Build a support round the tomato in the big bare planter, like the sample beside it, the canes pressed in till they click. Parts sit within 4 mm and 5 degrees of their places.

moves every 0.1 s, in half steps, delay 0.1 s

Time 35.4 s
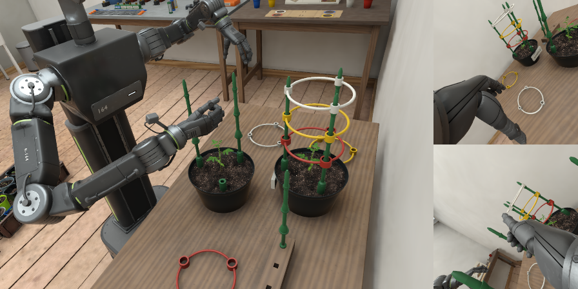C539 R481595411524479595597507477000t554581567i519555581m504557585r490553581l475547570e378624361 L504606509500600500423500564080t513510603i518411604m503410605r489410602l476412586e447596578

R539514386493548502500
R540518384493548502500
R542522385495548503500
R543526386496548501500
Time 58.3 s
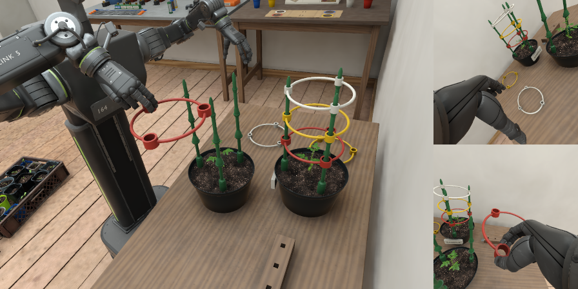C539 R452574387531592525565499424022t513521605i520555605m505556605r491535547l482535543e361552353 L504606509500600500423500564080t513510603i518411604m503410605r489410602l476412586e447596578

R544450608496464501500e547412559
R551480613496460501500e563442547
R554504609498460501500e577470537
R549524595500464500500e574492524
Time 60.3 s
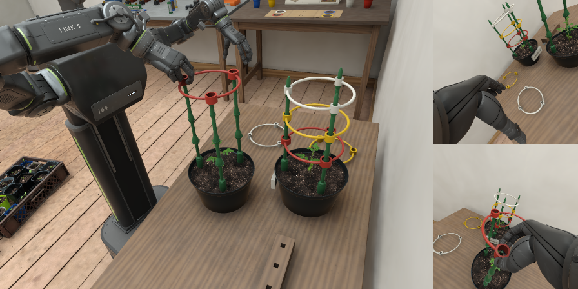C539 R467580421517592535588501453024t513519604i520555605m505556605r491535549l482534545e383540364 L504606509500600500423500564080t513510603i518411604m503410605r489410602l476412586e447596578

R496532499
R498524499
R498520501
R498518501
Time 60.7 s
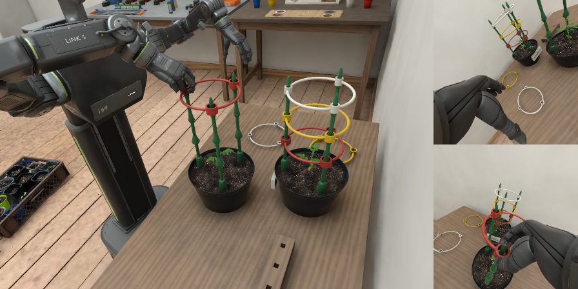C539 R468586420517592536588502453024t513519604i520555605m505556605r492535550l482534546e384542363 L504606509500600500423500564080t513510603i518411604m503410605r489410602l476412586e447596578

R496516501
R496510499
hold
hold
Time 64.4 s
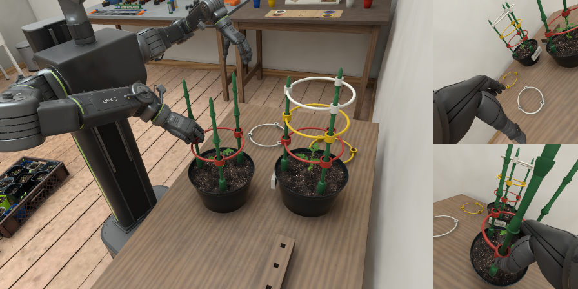C539 R468627420520591535588499452024t512519604i520555605m505556605r492534551l482534546e396564358 L504606509500600500423500564080t513510603i518411604m503410605r489410602l476412586e447596578

Rt500499500i500501500m500501500
Rt500498500i500501500m500502500
Rt500498500i500502499m500503500
Rt500497500i500503500m500503500
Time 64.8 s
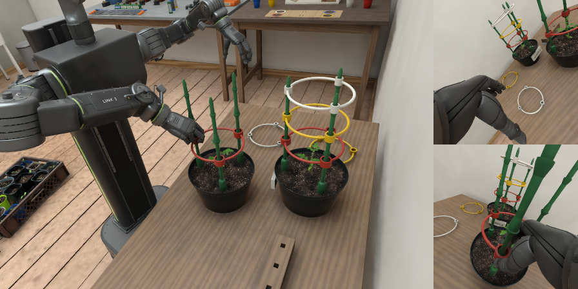C539 R468627420520591535588499452027t512518605i520557606m505558605r492534551l482534546e396564358 L504606509500600500423500564080t513510603i518411604m503410605r489410602l476412586e447596578

Rt500495500i500508500m500506500r500500502l500500501
Rt500497500m500506500l500499502
Rl501499502
Rr500500502l501499502
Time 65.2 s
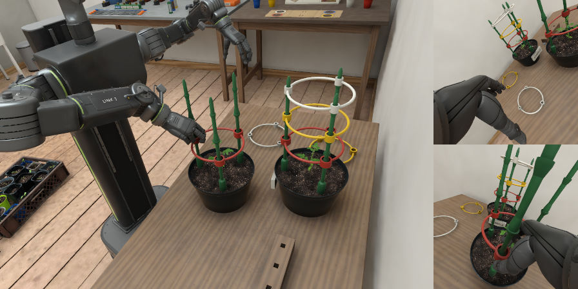C539 R468627420520591535588499452038t512514605i520564606m505564605r492534552l482533547e396564358 L504606509500600500423500564080t513510603i518411604m503410605r489410602l476412586e447596578

Rl501499502
Rr500500502
R496490499l500500501
R493474494
R489462482
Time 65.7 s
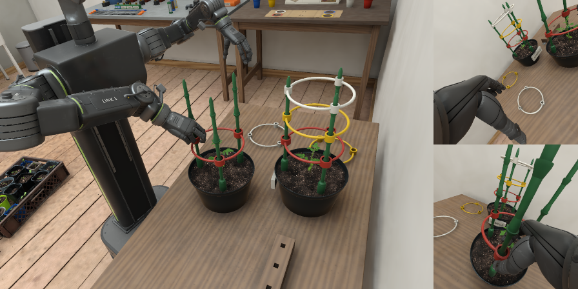C539 R467626420520591535588499452039t512513605i520565606m505565605r492534555l482532549e396564358 L504606509500600500423500564080t513510603i518411604m503410605r489410602l476412586e447596578

R480462467l500500501e454472487
R473472455e441480481
R467482447e433488479
R465486440e426496476
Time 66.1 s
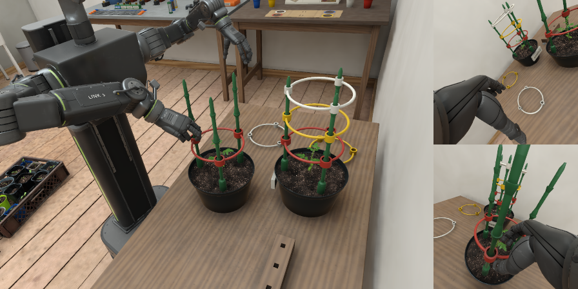C539 R465621416520591535588498452039t512513605i520565606m505565605r492534555l482532550e389560356 L504606509500600500423500564080t513510603i518411604m503410605r489410602l476412586e447596578

R461488433e417498478
R455486418499504502500
R449480404501508504500
R448478391501514504500
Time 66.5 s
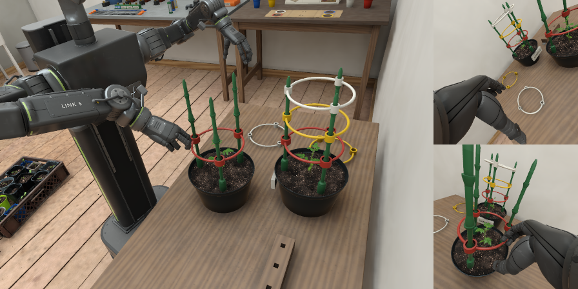C539 R458619402521592535587499451039t512513605i520565606m505565605r492534555l482532550e375559352 L504606509500600500423500564080t513510603i518411604m503410605r489410602l476412586e447596578

R450478384501522504500e390510493
R453480380499530502500e400512500
R453480380498538499500e407514504
R451478382498540499500
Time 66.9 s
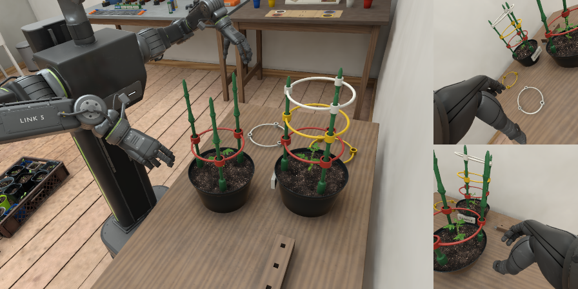C539 R450615382524592532580501440039t512513605i520565606m505565605r492534555l482532550e355561350 L504606509500600500423500564080t513510603i518411604m503410605r489410602l476412586e447596578

R450474384496538499500
R451474390498532499500
R454476399499526498500
R461480418499520498500
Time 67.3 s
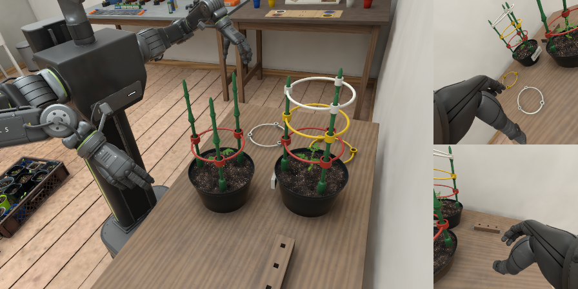C539 R442611362531592526566499425039t512513605i520565606m505565605r492534555l482532550e340566352 L504606509500600500423500564080t513510603i518411604m503410605r489410602l476412586e447596578

R470484437
R481488459498508499500
hold
R496498493
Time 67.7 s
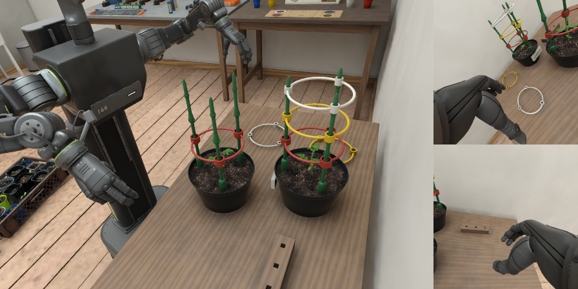C539 R437608352534591523560499420039t512513605i520565606m505565605r492534555l482532550e333570353 L504606509500600500423500564080t513510603i518411604m503410605r489410602l476412586e447596578

hold
hold
hold
B501504500
R498498501 B502514500
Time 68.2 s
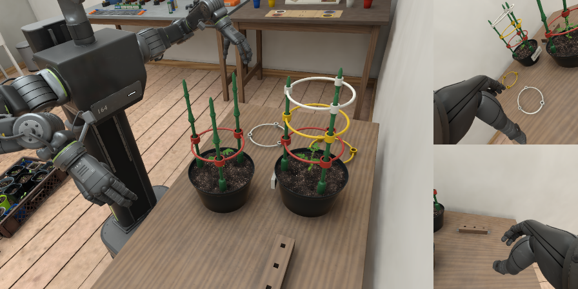C539 R437608351534591523559498420039t512513605i520565606m505565605r492534555l482532550e333570353 L504606509500600500423500564080t513510603i518411604m503410605r489410602l476412586e447596578

B505528501
B507542501
B509552501
B510557501
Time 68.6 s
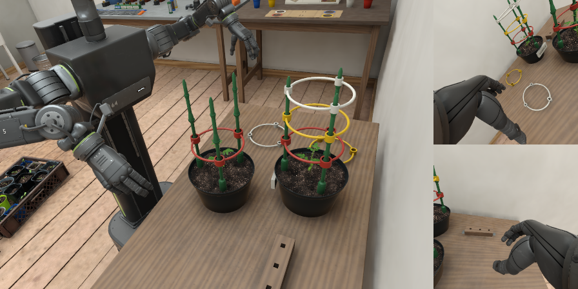C539 R447608360534591523560498420039t512513605i520565606m505565605r492534555l482532550e341570360 L514606518500600500423500563080t513510603i518411604m503410605r489410602l476412586e455596585

B510556501
R495500496500500500500 B509550501
B507540501
R493500496 B504527501
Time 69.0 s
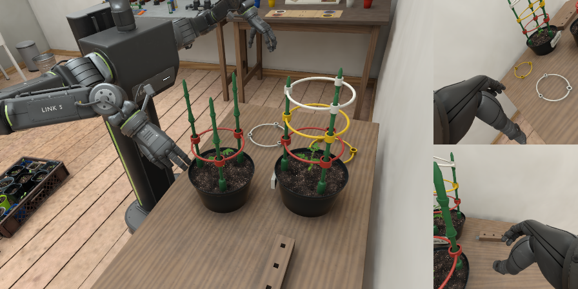C539 R466608376533592523560498420039t512513605i520565606m505565605r492534555l482532550e359570375 L532607534500600500422500563080t513510603i518411604m503410605r489410602l476412586e473596601

B502513500
hold
hold
hold
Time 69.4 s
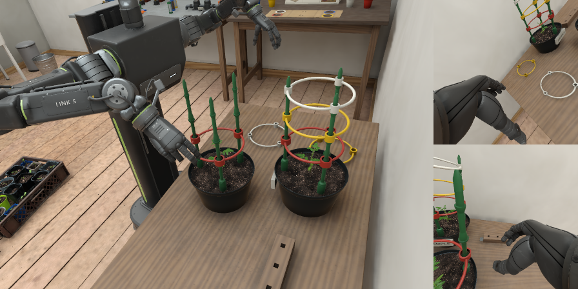C539 R469608379533591523560498420039t512513605i520565606m505565605r492534555l482532550e364570380 L535606537500600500422500563080t513510603i518411604m503410605r489410602l476412586e478596606

hold
hold
hold
hold
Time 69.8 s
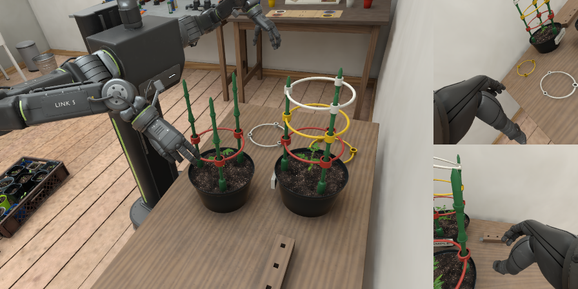C539 R470608379533592523560498420039t512513605i520565606m505565605r492534555l482532550e365570380 L535606537500600500422500563080t513510603i518411604m503410605r489410602l476412586e478596606

hold
L502512499492502498500
L511530497482502497500e475532499
L521550492470504496500e467562492
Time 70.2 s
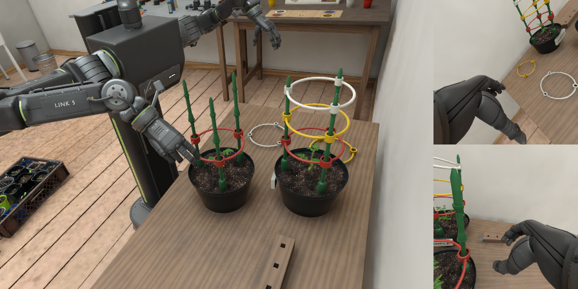C539 R469608379533591523560498420039t512513605i520565606m505565605r492534555l482532550e365570380 L536607536500600498423502564080t513510603i518411604m503410605r489410602l476412586e478596606

L529564487462504493500e466588482
L537572480457506492500e469606470
L543578473455508491500e475600466
L550580463453510491500
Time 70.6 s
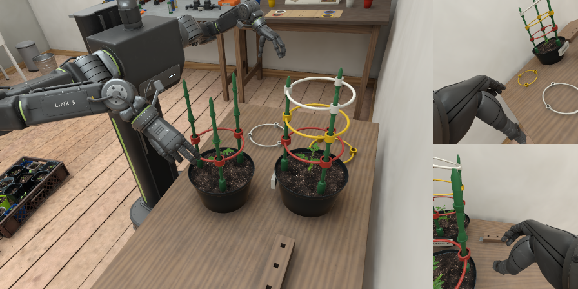C539 R469608379533591523560498420039t512513605i520565606m505565605r492534555l482532550e365570380 L541618533503597476425518564080t513510603i518411604m503410605r489410602l476412586e472609604

L557582454455512491500
L564582444457514492500
L569582433460514493500
L574576424468516495500
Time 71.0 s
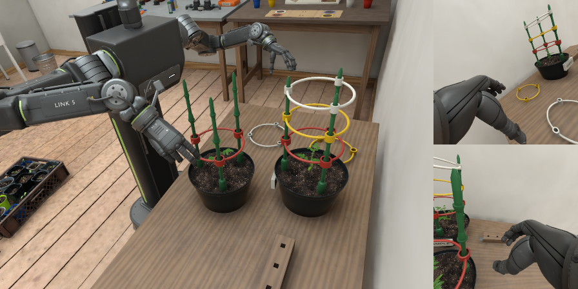C539 R469608379533591523560498420039t512513605i520565606m505565605r492534555l482532550e365570380 L551632524504587451431538562080t513510603i518411604m503410605r489410602l476412586e472622598

L575570413476518497500
L573562407486518498500
L571558400495520503500
L568552395507520506500
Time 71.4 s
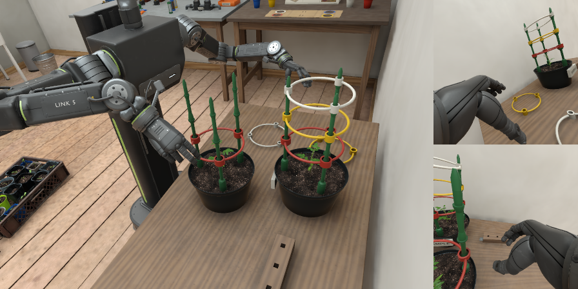C539 R469608379533592523560498420039t512513605i520565606m505565605r492534555l482532550e365570380 L564644508499579439438547563080t513510603i518411604m503410605r489410602l476412586e486629588

L565548392516522511500
L558546392525522515500
L553544397532520518500
L544544406538518519500
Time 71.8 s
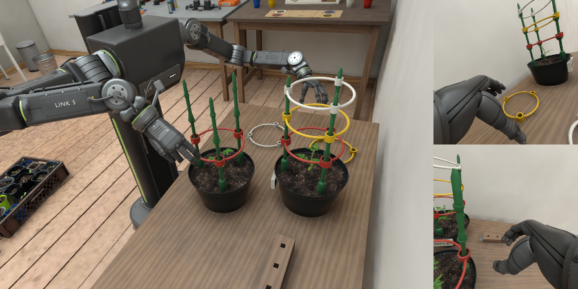C539 R469608379533592523560498420039t512513605i520565606m505565605r492534555l482532550e365570380 L574654490484584448445537575080t513510603i518411604m503410605r489410602l476412586e505629573

L534542418538516519500
L523540434536514519500
L515538448532512518500
L508536465525510514500
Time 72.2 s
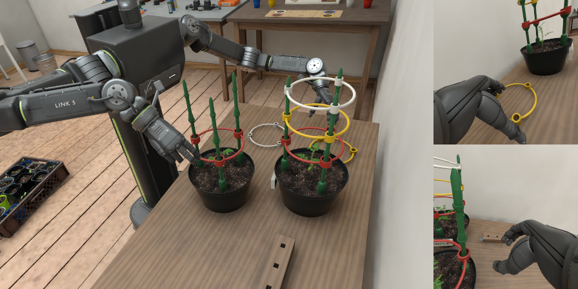C539 R469608379533592523560498420039t512513605i520565606m505565605r492534555l482532550e365570380 L580661477471589466449515585080t513510603i518411604m503410605r489410602l476412586e519626552

L504532478518508509500
L501520490511504505500
L499508496
hold
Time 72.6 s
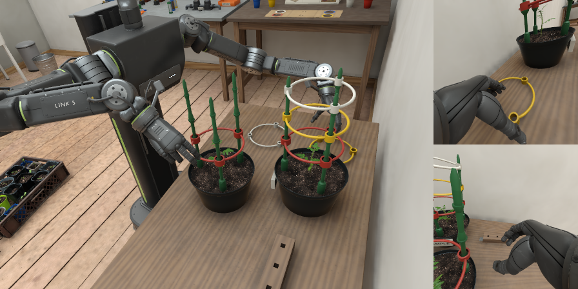C539 R469608379533591523560498420039t512513605i520565606m505565605r492534555l482532550e364570380 L581667473463590480453500588080t513510603i518411604m503410605r489410602l476412586e524623541

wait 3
L498498501
hold
L497496503
hold
L498498501
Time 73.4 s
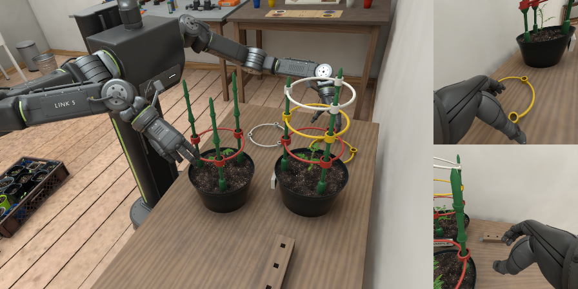C539 R469608379533591523560498420039t512513605i520565606m505565605r492534555l482532550e364570380 L581667473463591480453500588080t513510603i518411604m503410605r489410602l476412586e524623540

hold
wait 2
Li501500500r500507501l500501501
Lm501500500r500532497l501517506
Li502500500m502500500r501553476l505544499
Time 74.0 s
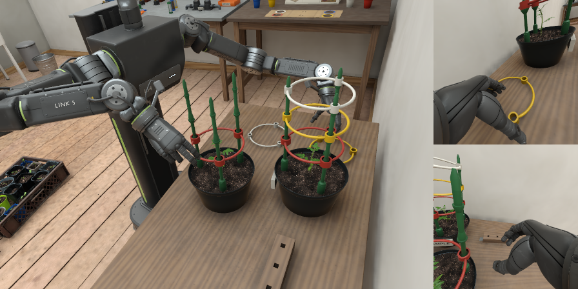C539 R469608379533591523560498420039t512513605i520565606m505565605r492534555l482532550e364570380 L580667473463591480453500588080t513510603i518411604m503410605r489414603l476413586e524623540

Lr502547460l506553476
Lr501524458l504536460
hold
Lr500500493l500499485
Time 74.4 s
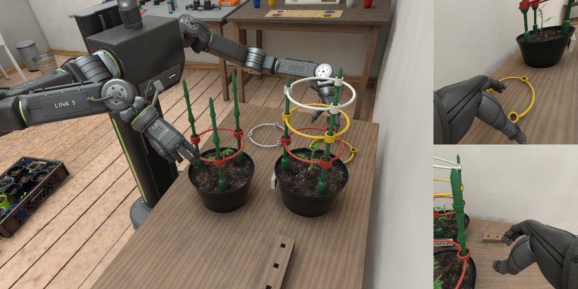C539 R469608379533591523560498420039t512513605i520565606m505565605r492534555l482532550e364570380 L580667473463591480453500588080t513511603i520411604m505410605r491467561l482468560e524623541

Lr501500498l500500496
L498510501t500495501i500508501m500506500r501500498l501500498
L495530503t500489501i500514501m500511500
L495548503t500489501i500514501m500512500
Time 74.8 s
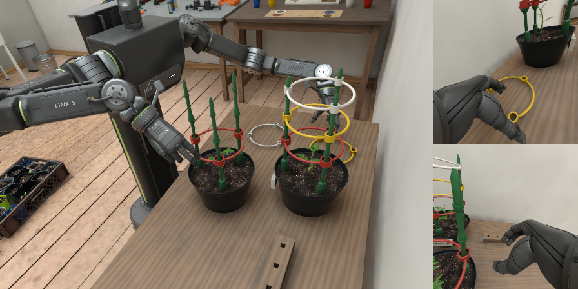C539 R469608379533591523560498420039t512513605i520565606m505565605r492534555l482532550e364570380 L580668473463591480453500588080t513508604i520416605m505414605r492466556l482467551e524623540

L496554501t500487500i500511500m500512500l500500499
L498550501t500488500i500510500m500512500
L498540501t500489500i500504500m500510500
L498526501t500494500i500504500m500505500
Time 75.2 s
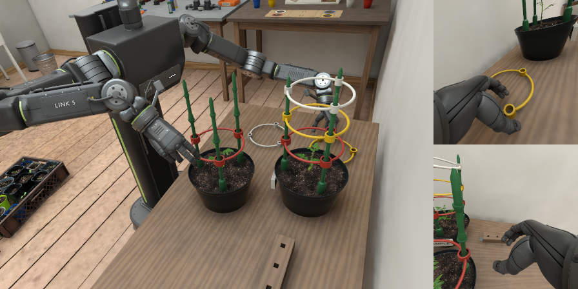C539 R469608379533591523560498420039t512513605i520565606m505565605r492534555l482532550e364570380 L580677473463590480453500588050t513493605i520431606m505429605r492466556l482467550e523626537

L498514501t500496500i500503500
Lt501483497i499510498m500508498r499500498l500500498
Lt500497500i500502500m500502500r499500500l501500500
Lt500503500i500498500l500500501
